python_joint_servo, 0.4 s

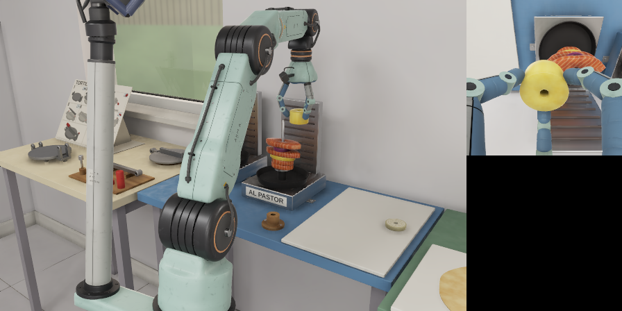R joints 1 17 62 0 91 -51, 514 -7 284, 0 0 -100, 65 76 0, 51, tips 0 -34 146, 29 17 146, -29 16 146. Torso joints 194. Base. Camera -677 -420 580, 84 45 -32, 46 -89 -2
arm.servo_j([0.016, 0.296, 1.078, 0.006, 1.581, -0.883])
arm.gripper.move(0.051)
arm.move_thumb(0.000, -0.034, 0.146)
arm.move_index(0.029, 0.017, 0.146)
arm.move_middle(-0.029, 0.016, 0.146)
torso.move(0.194)
base.move(0.000, 0.000, 0.000)

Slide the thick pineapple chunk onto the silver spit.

arm.servo_j([-0.100, 0.428, 0.848, -0.010, 1.677, -0.771])
arm.gripper.move(0.036)
arm.move_thumb(0.000, -0.027, 0.144)
arm.move_index(0.019, 0.011, 0.144)
arm.move_middle(-0.020, 0.012, 0.143)
